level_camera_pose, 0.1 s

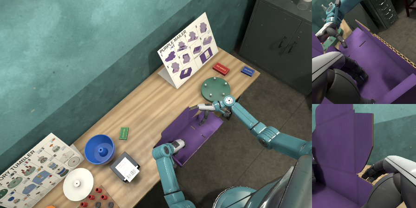R 89 1220 505, -59 59 -55, -80 -42 42, 71, tips 15 4 124, 21 90 126, 4 90 126. L -10 1249 333, 1 100 -1, -70 0 -71, 46, tips 16 -17 125, 21 -78 126, 5 -77 125. Base. Camera 2067, -10 89 45, 99 11 0
R522805376441559445420458542071t500500500i500500500m500500500 L497812333501600499430500429046t500500500i500500500m500500500 B500500500

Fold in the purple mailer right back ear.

R529803385440565454422463550066t500504500i500498500m500499500 L497816333501600498430499428049t499499499i500497500m500495502
